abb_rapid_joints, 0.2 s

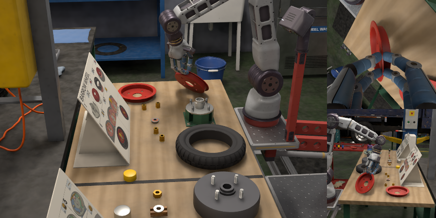R joints -5 4 113 -14 80 -35, 670 -28 140, -27 -27 -92, 65 66 -38, 0, tips 18 -6 145, 18 9 146, -18 9 146, -18 -6 145. Torso joints 271. Base. Camera 868 1739 866, -5 -89 -46, -100 6 -1
MoveAbsJ [-5.3,4.3,113.4,-14.1,80.4,-35.5], vmax, fine, tool0;
g_MoveTo 0.0;
Set_thumb [18.4,-5.6,145.5];
Set_index [18.4,9.1,146.1];
Set_middle [-18.4,9.3,145.5];
Set_ring [-18.4,-5.6,145.5];
Set_torso [270.9];
Set_base [0.0,0.0,0.0];

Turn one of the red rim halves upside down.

MoveAbsJ [0.9,-3.4,116.8,-8.0,74.3,-43.7], vmax, fine, tool0;
Set_thumb [18.4,3.7,140.7];
Set_index [18.4,-9.5,136.5];
Set_middle [-18.4,-8.2,137.0];
Set_ring [-18.4,9.9,138.0];
Set_base [-0.1,0.1,0.0];
